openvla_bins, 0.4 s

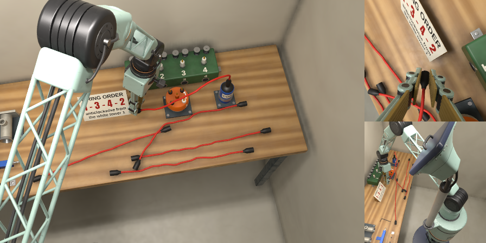R -182 -55 1487, -21 52 83, 46 -70 56, 19. Base. Camera 1438, 0 -37 -93

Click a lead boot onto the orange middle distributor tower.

168 96 82 129 173 93 0 128 128 128
